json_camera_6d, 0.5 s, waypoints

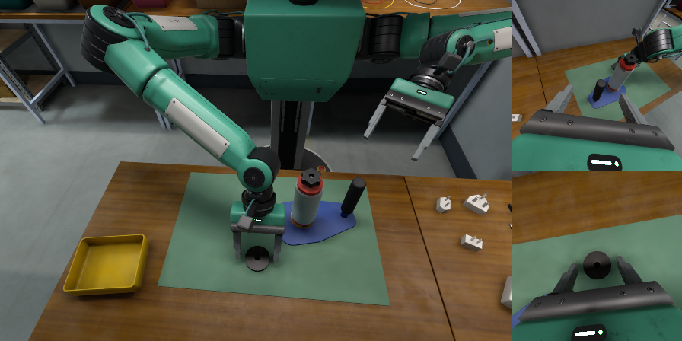R 3 186 607, -2 91 42, -100 -5 6, 75. L 278 -55 551, -49 87 6, -79 -47 39, 90. Base. Camera 621, -3 -62 -79
{"right": {"position": [0.003, 0.186, 0.607], "rotation": [-0.081, 0.418, -0.905, -0.996, -0.054, 0.064], "gripper": 0.075}, "left": {"position": [0.278, -0.055, 0.551], "rotation": [-0.371, -0.142, -0.918, -0.790, -0.472, 0.392], "gripper": 0.090}, "base": [0.000, 0.000, 0.000]}

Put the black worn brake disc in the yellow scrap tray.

{"right": {"position": [0.003, 0.196, 0.614], "rotation": [-0.082, 0.412, -0.908, -0.996, -0.052, 0.067], "gripper": 0.075}, "left": {"position": [0.278, -0.056, 0.552], "rotation": [-0.368, -0.140, -0.919, -0.795, -0.466, 0.389], "gripper": 0.090}, "base": [0.000, 0.000, 0.000]}
